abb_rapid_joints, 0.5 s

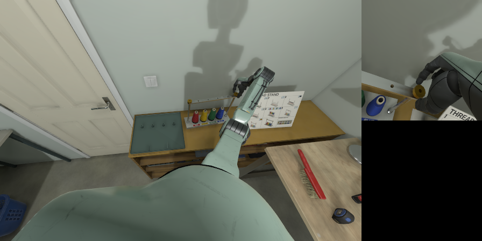R joints 11 56 57 20 -79 -29, 869 -63 286, 2 3 -100, 94 35 3, 17, tips 10 31 149, 31 82 150, 8 54 84, -13 51 74. Torso joints 744. Base. Head 24 54. Camera 97 30 865, 54 24 -81, 41 -91 0
MoveAbsJ [10.9,56.2,56.5,20.0,-79.4,-28.8], vmax, fine, tool0;
g_MoveTo 17.2;
Set_thumb [10.4,31.4,149.4];
Set_index [30.8,81.7,150.3];
Set_middle [8.0,53.6,83.5];
Set_ring [-13.4,51.0,74.2];
Set_torso [744.3];
Set_base [0.0,0.0,0.0];
Set_head [24.1,53.7];

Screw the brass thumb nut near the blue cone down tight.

MoveAbsJ [10.9,56.2,56.5,20.0,-79.3,-28.8], vmax, fine, tool0;
g_MoveTo 0.4;
Set_thumb [9.2,48.4,148.2];
Set_index [34.0,64.8,147.9];
Set_middle [8.0,53.5,82.8];
Set_ring [-13.3,51.0,73.4];
